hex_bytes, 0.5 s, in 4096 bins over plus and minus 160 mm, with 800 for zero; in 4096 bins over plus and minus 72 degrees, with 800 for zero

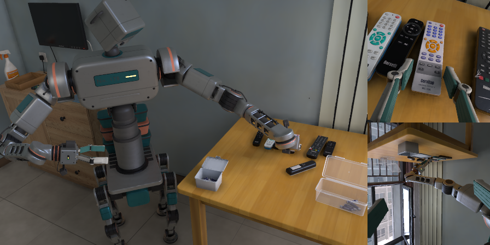R -378 729 1166, 93 26 26, -32 20 93, 144. L 459 897 1396, 34 61 71, 90 0 -43, 58. Camera 923, -3 46 89, 100 8 0

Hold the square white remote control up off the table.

78877293183983174477C84D8057A28047FF805C1F
